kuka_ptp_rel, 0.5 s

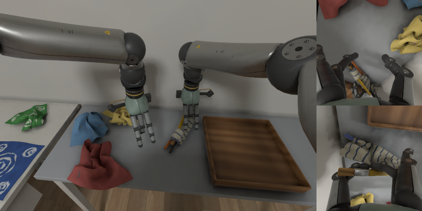R joints 109 1 -129 58 -67 36 -42, 662 -78 56, -1 0 -100, -99 -17 1, 0, tips 0 -8 129, 23 86 142, 0 9 131, -23 82 143. L joints 119 23 -117 99 -72 23 11, 540 121 103, 0 1 -100, 89 46 1, 58, tips 0 41 145, 23 -103 129, 0 -35 147, -23 -103 129. Torso joints 617. Base. Camera 140 8 552, 75 7 -66, 9 -100 0

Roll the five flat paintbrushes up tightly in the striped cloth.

R: GRIP(0.5)
L: PTP_REL {A1 -1.89, A2 -3.53, A3 2.52, A4 -0.45, A5 -0.53, A6 -0.96, A7 14.24}
L: GRIP(52.4)
L: SET_thumb({thumb_x 0.0, thumb_y -0.7, thumb_z -0.3})
L: SET_index({index_x 0.0, index_y 0.8, index_z 1.3})
L: SET_middle({middle_x 0.0, middle_y 1.1, middle_z 0.0})
L: SET_ring({ring_x 0.0, ring_y 1.0, ring_z 0.8})
